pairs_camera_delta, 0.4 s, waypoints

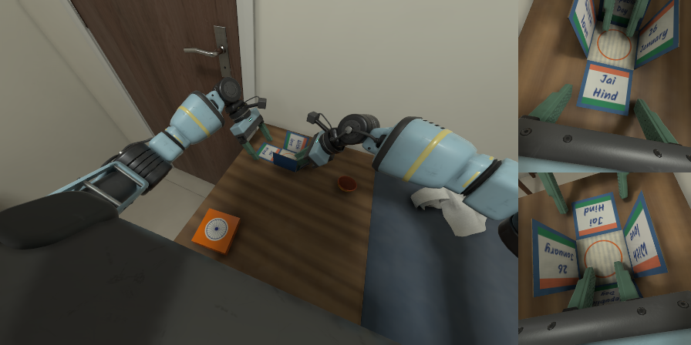R 125 -43 574, -51 28 81, 46 -71 54, 30. L 12 -91 612, 52 71 48, -47 71 -53, 94. Base. Camera 447, 0 -61 -79

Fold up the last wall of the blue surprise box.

R: position x=+0 y=+1 z=+2 rotation rx=-0.3 ry=+0.2 rz=-0.2 grip=+1 | L: position x=+0 y=+1 z=+1 rotation rx=-0.1 ry=+0.0 rz=+0.0 grip=-18 | base forward=+0 left=+0 turn_left=+0.0
